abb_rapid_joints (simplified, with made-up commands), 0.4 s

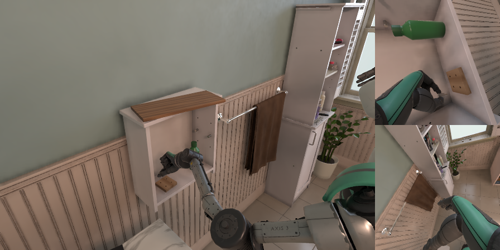R joints 88 142 -41 128 111 -78 105, 245 -481 431, 74 36 -57, 12 -90 -41, 96, tips 15 -12 123, 21 106 124, 4 106 125, -13 107 122, -28 104 102. L joints 58 30 -54 71 22 -50 -27, 711 238 73, 51 59 -63, -67 73 14, 0, tips 15 -37 125, 17 -59 126, 6 -45 65, -10 -42 58, -22 -41 53. Torso joints 326. Camera 46 685 704, 66 -60 -45, -68 -73 -2
T_ROB_R: MoveAbsJ [87.7,142.0,-41.4,127.5,111.4,-78.1,105.4], v10, fine, tool0;
T_ROB_R: g_MoveTo 96.0;
T_ROB_R: Set_thumb [14.9,-12.0,123.1];
T_ROB_R: Set_index [21.1,105.6,124.2];
T_ROB_R: Set_middle [3.9,106.3,125.3];
T_ROB_R: Set_ring [-12.5,106.7,121.6];
T_ROB_R: Set_little [-28.1,104.4,102.2];
T_ROB_L: MoveAbsJ [58.4,30.0,-54.1,70.7,22.3,-50.2,-27.1], v10, fine, tool0;
T_ROB_L: g_MoveTo 0.1;
T_ROB_L: Set_thumb [15.1,-36.6,124.6];
T_ROB_L: Set_index [16.5,-58.7,125.8];
T_ROB_L: Set_middle [6.5,-44.8,64.7];
T_ROB_L: Set_ring [-10.4,-41.6,57.9];
T_ROB_L: Set_little [-21.7,-41.1,52.5];
Set_torso [325.7];

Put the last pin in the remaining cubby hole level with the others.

T_ROB_L: MoveAbsJ [59.8,28.5,-61.7,75.4,1.5,-63.0,-24.3], v100, fine, tool0;
T_ROB_L: g_MoveTo 0.0;
T_ROB_L: Set_thumb [16.2,-45.2,122.5];
T_ROB_L: Set_index [17.7,-49.5,123.0];
T_ROB_L: Set_middle [6.5,-45.0,64.8];
T_ROB_L: Set_ring [-10.5,-41.2,58.1];
T_ROB_L: Set_little [-20.9,-40.3,53.1];
